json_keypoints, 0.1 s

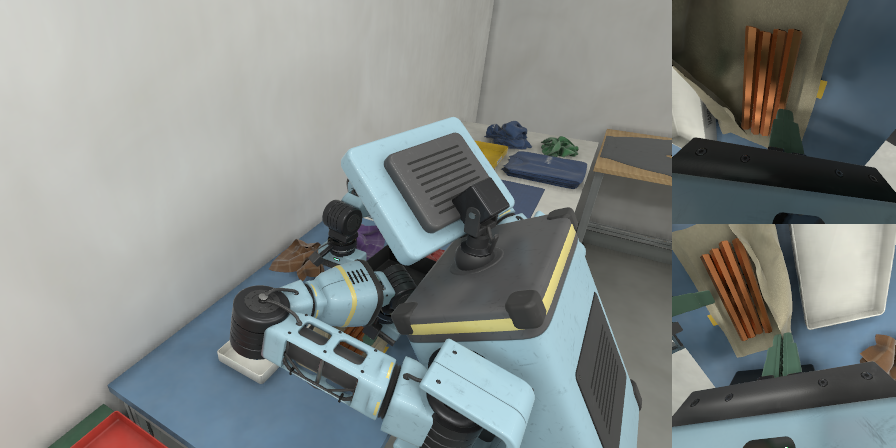R 451 -53 107, 0 2 -100, 100 0 0, 2. L 335 22 44, 32 1 -95, -95 0 -32, 0. Base. Camera -28 707 821, 47 -72 -50, -84 -54 -1
{"right": {"points": [451.4, -54.4, 226.9, 440.1, -52.6, 107.0, 461.8, -52.6, 106.9]}, "left": {"points": [296.3, 20.8, 157.3, 325.5, 22.1, 40.5, 344.4, 22.1, 46.9]}, "base": [0.0, 0.0, 0.000]}

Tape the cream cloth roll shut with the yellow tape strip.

{"right": {"points": [451.6, -54.3, 227.7, 439.7, -52.4, 107.8, 462.5, -52.5, 107.7]}, "left": {"points": [288.3, 13.4, 140.5, 319.5, 14.1, 24.2, 338.6, 14.0, 31.1]}, "base": [-0.1, 0.0, 0.000]}
